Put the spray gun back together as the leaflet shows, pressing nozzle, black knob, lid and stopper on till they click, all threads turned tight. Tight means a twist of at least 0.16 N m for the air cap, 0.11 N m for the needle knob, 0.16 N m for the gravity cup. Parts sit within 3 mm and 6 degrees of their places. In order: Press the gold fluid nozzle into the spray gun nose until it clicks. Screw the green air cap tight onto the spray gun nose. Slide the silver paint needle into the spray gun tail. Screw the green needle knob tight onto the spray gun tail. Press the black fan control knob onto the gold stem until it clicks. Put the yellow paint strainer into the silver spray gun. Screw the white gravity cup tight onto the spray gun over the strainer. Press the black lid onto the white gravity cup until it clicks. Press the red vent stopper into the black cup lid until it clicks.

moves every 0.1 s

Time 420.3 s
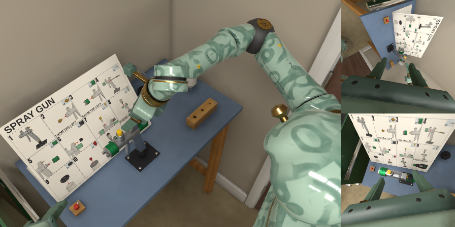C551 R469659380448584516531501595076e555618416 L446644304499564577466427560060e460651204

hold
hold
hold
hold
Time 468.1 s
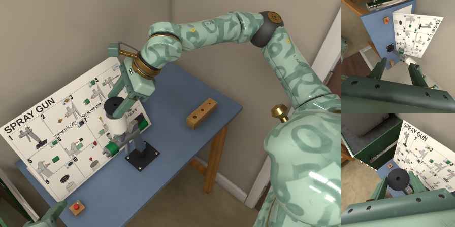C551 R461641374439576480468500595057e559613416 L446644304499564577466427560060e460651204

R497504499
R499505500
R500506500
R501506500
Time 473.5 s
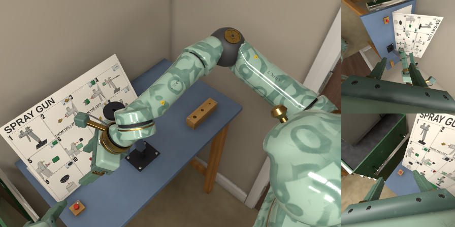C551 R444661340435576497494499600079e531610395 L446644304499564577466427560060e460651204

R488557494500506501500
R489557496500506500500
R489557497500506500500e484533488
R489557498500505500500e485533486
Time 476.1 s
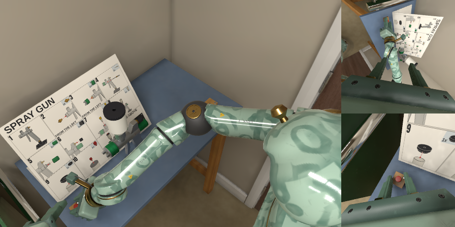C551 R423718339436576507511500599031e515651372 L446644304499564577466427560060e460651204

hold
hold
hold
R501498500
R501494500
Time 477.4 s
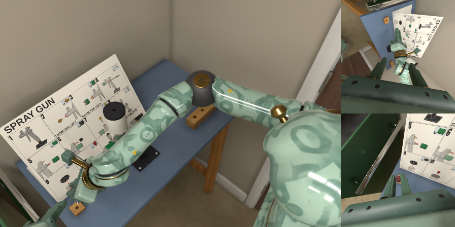C551 R429688340435576508513500599014e518629381 L446644304499564577466427560060e460651204

R527452507500502499500
R530454510500502499500
R532456512500502499500
R533457513500503500500
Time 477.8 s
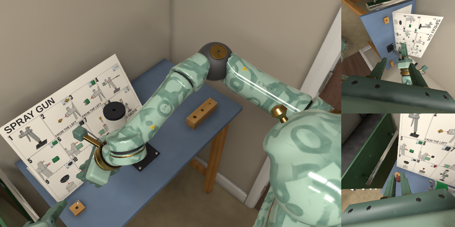C551 R441669344435576510515500599014e526615390 L446644304499564577466427560060e460651204

R534458515
R534458517500502499500
R534460519500503499500
R534461520500503499500
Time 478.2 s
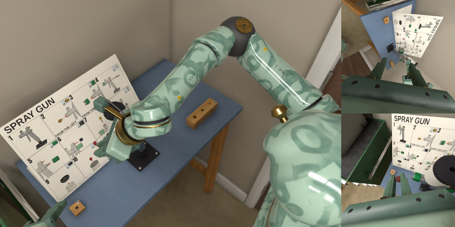C551 R455652351436576512519500598014e538603398 L446644304499564577466427560060e460651204

R533462523500503499500
R532462527
R527468532500502500500
R519477538500502500500e535496517
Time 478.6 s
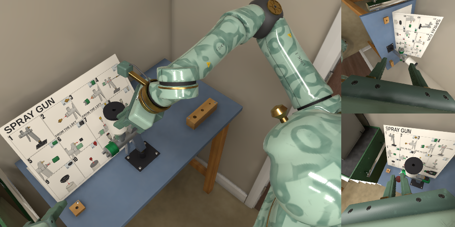C551 R468637361436576514521500598014e553597406 L446644304499564577466427560060e460651204

R508490535500502499500e524501513
R498502524e510505508
R494507511500501500500
hold
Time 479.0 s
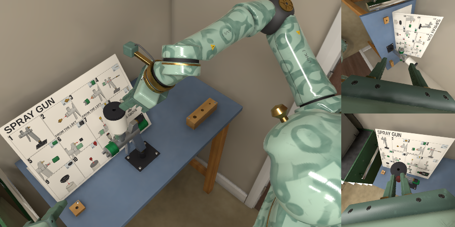C551 R469636372437576515523500597014e559598410 L446644304499564577466427560060e460651204

hold
R501499500
hold
R500500500
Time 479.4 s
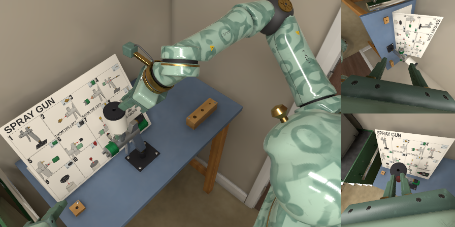C551 R468636372437576515523500597014e559599410 L446644304499564577466427560060e460651204

R498501500
R495502501
R491503503
R487503504
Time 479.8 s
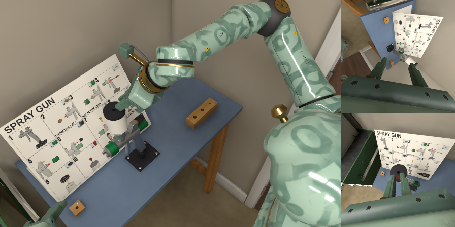C551 R465637373437576515523500597014e558599409 L446644304499564577466427560060e460651204

R485503504
R487503503
R490503503
R493503502
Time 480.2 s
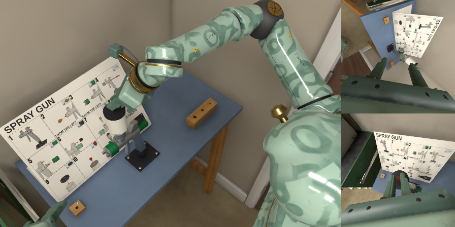C551 R460639375437576515523500597014e554601408 L446644304499564577466427560060e460651204

R497504501
R500505500
R501506499
R501507499
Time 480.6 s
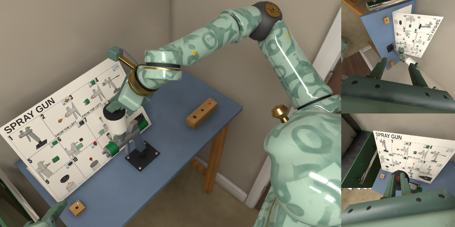C551 R460641374437576515523500597014e553602408 L446644304499564577466427560060e460651204

R500506500
R500503500
hold
hold
R500506500
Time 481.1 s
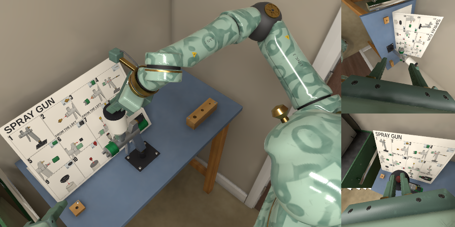C551 R460642374436576515523500597014e553602409 L446644304499564577466427560060e460651204

R500509500
R500511500
R500514500
hold
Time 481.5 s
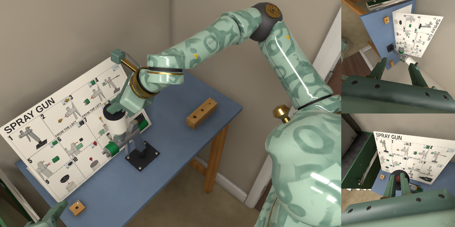C551 R460642374435574516523500597014e553603409 L447644304499564577466427560060e460651204

hold
R500509500
R500505500
R500501500
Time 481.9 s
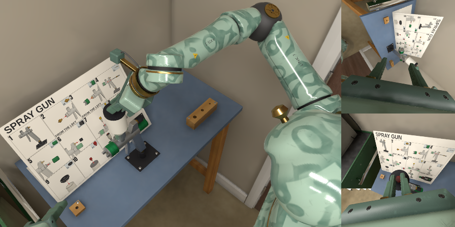C551 R460642374436575515523500597014e553603409 L446645304499564577466427560060e460651204

R500498500
R500497500
hold
hold
R500497500500500501517
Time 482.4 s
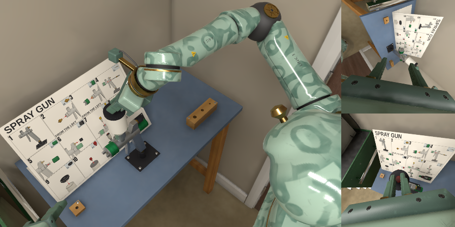C551 R460642374437576515523500597014e553602409 L446644304499564577466427560060e460651204

hold
hold
hold
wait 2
R503497499
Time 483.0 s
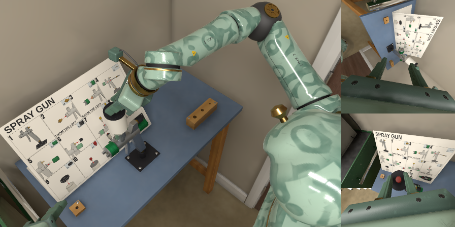C551 R460641375437576515523500597031e553602409 L446644304499564577466427560060e460651204

R506493499
R510487497
R515482496
R519475493499499499500
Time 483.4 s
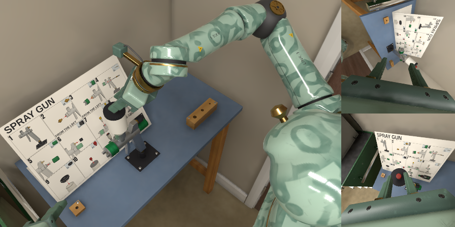C551 R463636374437576515523500597031e556600409 L446644304499564577466427560060e460651204

R522468490498498498500
R521462485495496496500
R518460482493493493500
R513468486493493494500
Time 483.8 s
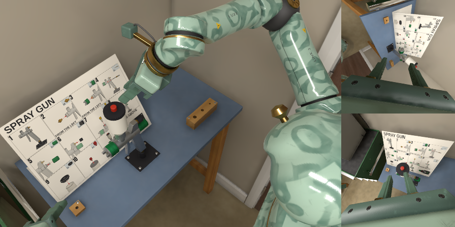C551 R472622368440580506517505598031e561594407 L446644304499564577466427560060e460651204

R509479492495495496500
R506489498
hold
hold
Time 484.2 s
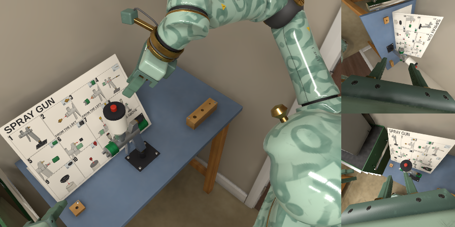C551 R475616366443582500513509599031e562592407 L446644304499564577466427560060e460651204

hold
hold
R500500500
hold
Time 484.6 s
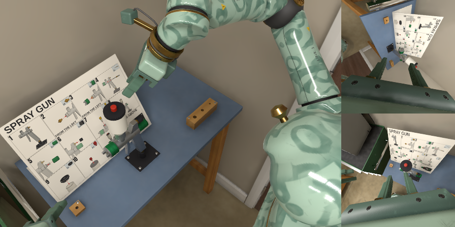C551 R475616366443582500513509599031e562592407 L446644304499564577466427560060e460651204

R500500500
hold
hold
hold
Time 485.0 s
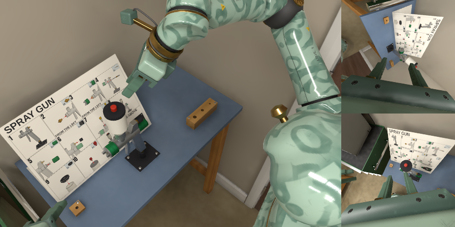C551 R474616366443582500513509599031e562592407 L446644304499564577466427560060e460651204

done
